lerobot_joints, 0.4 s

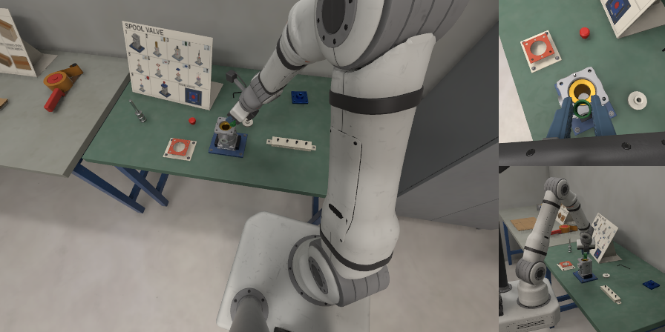R joints -34 25 121 73 23 71, 453 369 196, 13 54 -83, 97 -24 0, 23. Torso joints 555. Camera -14 169 767, 45 13 -88, 28 -96 0
{"j1.pos": -34.4, "j2.pos": 25.3, "j3.pos": 121.4, "j4.pos": 73.5, "j5.pos": 22.8, "j6.pos": 71.0, "grip.pos": 21, "t1.pos": 555.0}

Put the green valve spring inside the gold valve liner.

{"j1.pos": -35.0, "j2.pos": 25.8, "j3.pos": 120.4, "j4.pos": 72.8, "j5.pos": 22.7, "j6.pos": 72.4, "grip.pos": 0, "t1.pos": 555.0}
